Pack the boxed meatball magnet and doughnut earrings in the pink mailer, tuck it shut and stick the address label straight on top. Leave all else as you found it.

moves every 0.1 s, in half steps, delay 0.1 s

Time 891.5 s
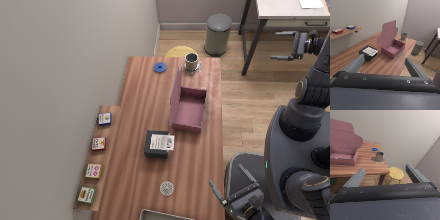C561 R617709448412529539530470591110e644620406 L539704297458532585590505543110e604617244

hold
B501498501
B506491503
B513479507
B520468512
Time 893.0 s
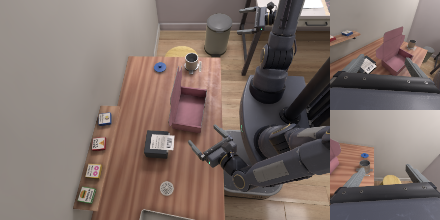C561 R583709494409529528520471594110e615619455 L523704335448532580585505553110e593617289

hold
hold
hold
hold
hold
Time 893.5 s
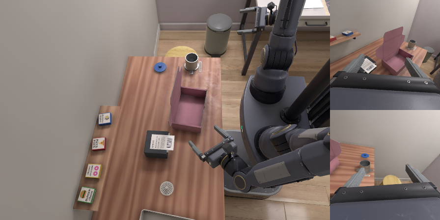C561 R583708493409529528520470593110e615620455 L523703334448532580585505553110e593617289

hold
L480502506500494494463
L456504512498486486500
L434506520496478480500
L418504524494474478500
L414504526494472478500
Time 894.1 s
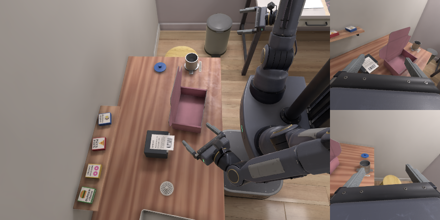C561 R583708493409529529520470593110e615620455 L512705338444539573578496563094e589618288

L412504528492470478500
L410502530492468480500
L412500530492470482500
L430498524494476486500
L448496518494480490500
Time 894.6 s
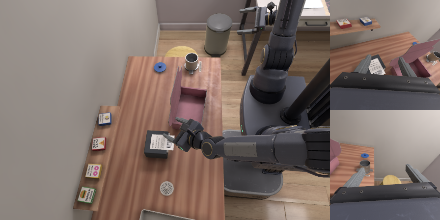C561 R583708493409529529520470593110e615620455 L488706346436555553557488581073e576621289

L460496514494484492500
L456496512496486496500e462516492
L446496516494484494500
L428496524492474488500
L412494536490470486500
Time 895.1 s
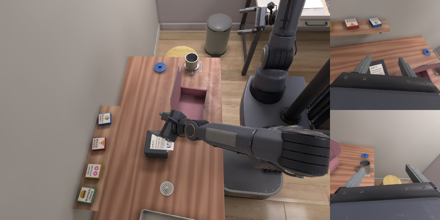C561 R583708493409529528520470593110e615620455 L474706350433563539542489590073e563626290

L404492542490468490500
L406490540490466494500
L406486540490466496500
L404490540490466498500
L404500534490466502500
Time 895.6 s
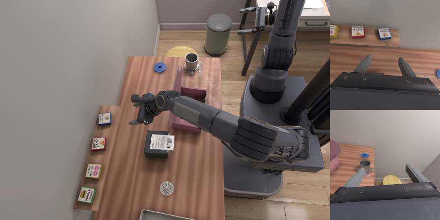C561 R583709493409529529520470593110e615620455 L448704362431572512511495599073e541636308

L414508526492470506500
L434518512494478512500
L456520500496486514500
L480508496498494510500
hold
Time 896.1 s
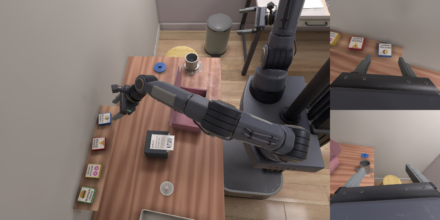C561 R583709493409529528520470593110e615620455 L430708367427568493490500600073e531647323

L500498498
hold
L494506498
L480520496502498502500
L466536494
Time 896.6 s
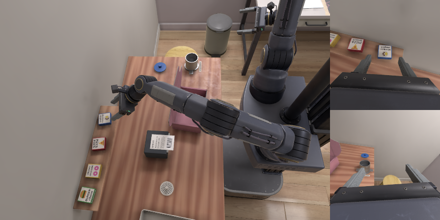C561 R583709493409529528520470593110e615620455 L428709367426567492490500600073e529649324

L462540496500498500500
L464538496500498500500
L468532496
L470528494
L474526494
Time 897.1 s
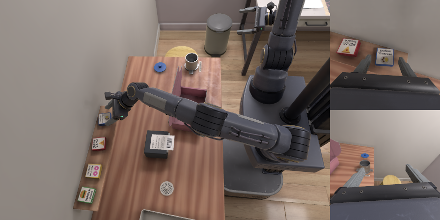C561 R583709493409529528520470593110e615620455 L418720366426567491488500599073e523661328

L480520496
L492510498
hold
hold
hold
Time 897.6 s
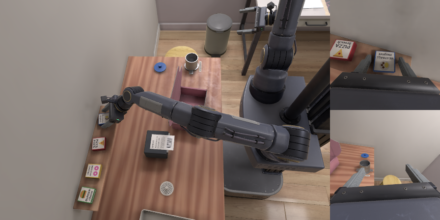C561 R583709493409529528520470593110e615620455 L414724365426567491488500599073e522665329

hold
hold
L502496496
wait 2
L504498498
hold
L502498498500500500497
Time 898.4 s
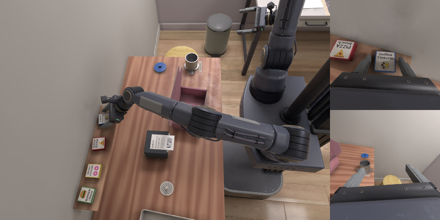C561 R583709493409529528520470593110e615620455 L415723365426567491488500599073e522664329

hold
hold
hold
hold
L502498498500500500497
hold
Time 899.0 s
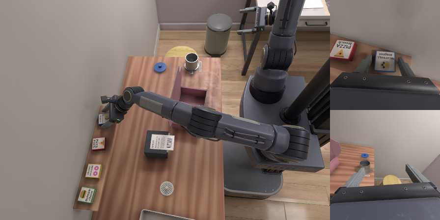C561 R583709493409529528520470593110e615620455 L414723365426567491488500599067e522664329

L502498498500500500497
hold
L502498498500500502497
hold
L502498498500500500497
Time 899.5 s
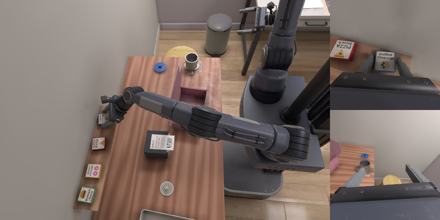C561 R583709493409529528520470593110e615620455 L414723365426566491488500599061e522664329

hold
L502498498502500500497
hold
L502498498500500500497
hold
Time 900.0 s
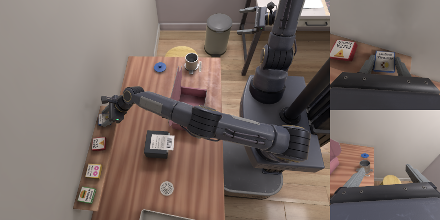C561 R583709493409529528520470593110e615620455 L414723365426567492488499599054e522664329

hold
L502498498500500500497
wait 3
L518476498
L534456500
L554450494500502500500
